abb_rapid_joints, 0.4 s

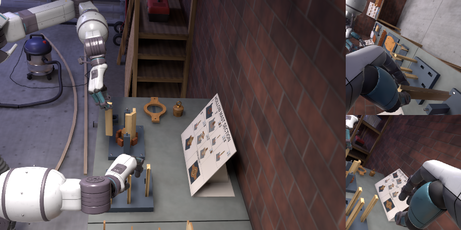R joints 98 72 -77 74 149 -67 -75, 736 -476 344, 21 46 -87, 38 78 50, 26, tips 21 35 153, 30 81 155, 6 81 154. L joints 114 50 -95 126 84 -43 -27, 588 11 288, 47 -6 -88, 14 99 0, 7, tips 22 -44 153, 30 -72 154, 5 -71 154. Torso joints 521. Base. Camera 821 -1391 1273, 3 81 -59, 100 2 8
T_ROB_R: MoveAbsJ [98.2,71.5,-77.0,73.8,149.2,-67.0,-74.5], vmax, fine, tool0;
T_ROB_R: g_MoveTo 26.1;
T_ROB_R: Set_thumb [21.3,34.7,153.0];
T_ROB_R: Set_index [29.6,81.4,154.7];
T_ROB_R: Set_middle [6.0,81.0,154.0];
T_ROB_L: MoveAbsJ [114.4,50.0,-95.3,125.9,83.5,-43.3,-27.1], vmax, fine, tool0;
T_ROB_L: g_MoveTo 7.1;
T_ROB_L: Set_thumb [21.6,-44.1,152.8];
T_ROB_L: Set_index [30.1,-71.8,154.1];
T_ROB_L: Set_middle [5.4,-71.4,154.4];
Set_torso [520.6];
Set_base [0.0,0.0,0.0];

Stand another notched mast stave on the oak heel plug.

T_ROB_R: MoveAbsJ [98.1,71.4,-77.1,73.6,149.2,-67.0,-74.6], vmax, fine, tool0;
T_ROB_R: Set_thumb [21.8,34.9,152.8];
T_ROB_R: Set_index [29.6,81.6,154.7];
T_ROB_R: Set_middle [6.0,80.6,154.2];
T_ROB_L: MoveAbsJ [110.8,55.0,-92.0,121.4,108.9,-47.1,-64.5], vmax, fine, tool0;
T_ROB_L: g_MoveTo 0.0;
T_ROB_L: Set_thumb [22.7,-66.2,144.7];
T_ROB_L: Set_index [29.5,-57.0,148.4];
T_ROB_L: Set_middle [5.8,-62.7,150.5];
Set_base [-0.1,0.0,0.0];
